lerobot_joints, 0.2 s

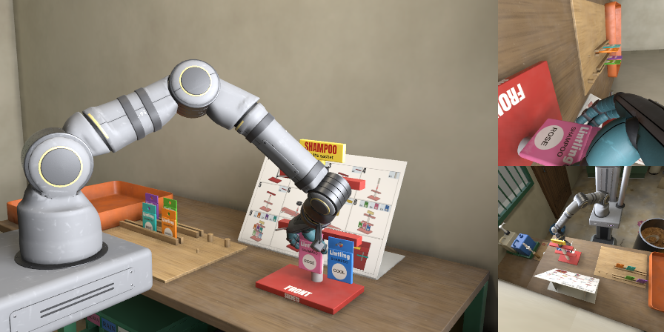R joints 24 57 -26 82 -101 -75 -6, 519 -216 105, 61 -3 -79, 3 100 -1, 52, tips 12 7 105, 18 74 105, 3 71 105. Torso joints 590. Base. Camera -361 -738 481, 77 61 -19, 62 -78 1
{"j1.pos": 23.9, "j2.pos": 56.9, "j3.pos": -25.9, "j4.pos": 82.0, "j5.pos": -101.4, "j6.pos": -75.5, "j7.pos": -5.9, "grip.pos": 65, "thumb_x.pos": 12.2, "thumb_y.pos": 7.4, "thumb_z.pos": 104.6, "index_x.pos": 17.8, "index_y.pos": 73.9, "index_z.pos": 105.3, "middle_x.pos": 3.3, "middle_y.pos": 71.0, "middle_z.pos": 104.8, "t1.pos": 590.4, "forward.pos": 0.0, "left.pos": 0.0, "turn_left.pos": 0.0}

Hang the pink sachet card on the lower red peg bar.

{"j1.pos": 23.9, "j2.pos": 56.9, "j3.pos": -25.8, "j4.pos": 82.0, "j5.pos": -101.4, "j6.pos": -75.5, "j7.pos": -6.0, "grip.pos": 66, "thumb_x.pos": 12.2, "thumb_y.pos": 6.4, "thumb_z.pos": 104.6, "index_x.pos": 17.8, "index_y.pos": 74.9, "index_z.pos": 105.3, "middle_x.pos": 3.3, "middle_y.pos": 72.0, "middle_z.pos": 104.8, "t1.pos": 590.4, "forward.pos": 0.0, "left.pos": -0.1, "turn_left.pos": 0.0}
